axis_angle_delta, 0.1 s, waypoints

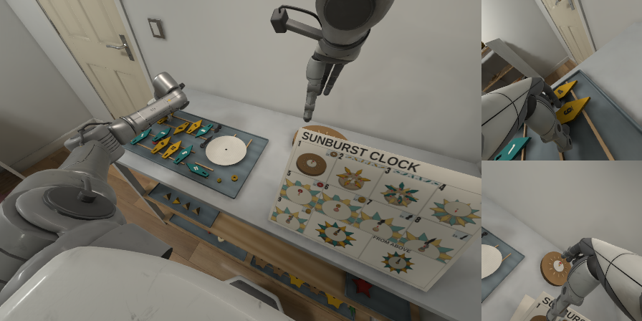R 531 55 1181, 0 0 -100, 100 0 0, 104, tips 9 -10 133, 25 112 135, 7 113 135, -11 113 131. L 620 701 866, 0 0 -100, -1 -100 0, 24, tips 15 -23 122, 17 -78 124, 6 -47 80, -11 -43 72. Base. Head 26 49. Camera 126 37 1402, 59 29 -76, 44 -90 0

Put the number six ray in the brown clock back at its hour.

right position: 0.0 0.0 0.0; rotation: 0.71 -0.70 0.01 0.1
left position: 0.0 0.1 0.1; rotation: 0.21 0.30 -0.93 0.6; gripper: 1.4; thumb: 0.1 -0.7 0.0; index: 0.1 0.8 0.0; middle: 0.0 0.0 0.0; ring: 0.0 0.0 0.0
base: 0.0 -0.1 0.0
